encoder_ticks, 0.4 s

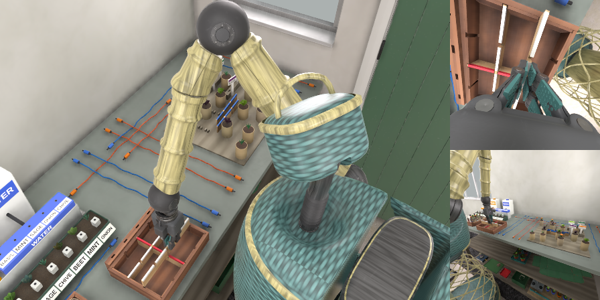R joints 144 -7 40 133 -51 -23 -13, 433 70 893, -1 0 -100, -99 -15 1, 4. Torso joints 611. Base. Camera -104 493 2060, 41 -53 -75, -78 -62 1
3686,1971,2507,3560,1469,1786,1903,4,611,0,0,2048

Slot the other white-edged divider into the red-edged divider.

3683,1963,2503,3559,1467,1794,1907,0,611,0,0,2048
